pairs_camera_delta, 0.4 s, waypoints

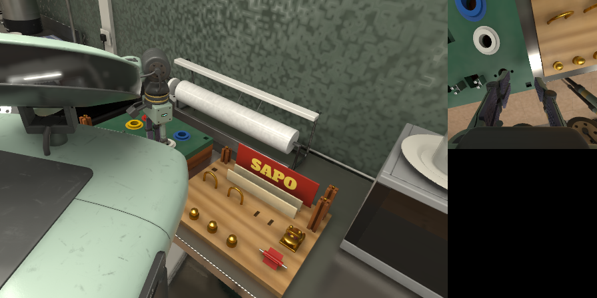R -200 -19 885, -11 80 60, 59 53 -60, 47. Base. Camera 704, 11 -80 -59

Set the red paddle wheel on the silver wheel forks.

position x=+108 y=+76 z=-56 rotation rx=-3.0 ry=+20.9 rz=+15.1
